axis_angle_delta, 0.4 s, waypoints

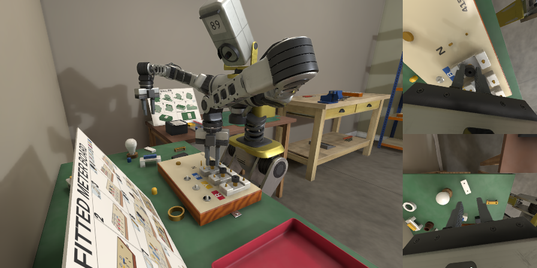R 380 -279 1001, 0 -1 -100, -97 -24 0, 32. L 278 159 879, 0 0 -100, -74 67 0, 23. Base. Camera 621 705 1183, -46 -84 -29, -87 49 -2

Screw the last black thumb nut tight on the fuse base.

right position: 0.0 0.0 0.0
left position: 0.0 0.0 0.0; rotation: 0.00 0.01 -1.00 49.2; gripper: 0.0
base: 0.0 0.0 0.0
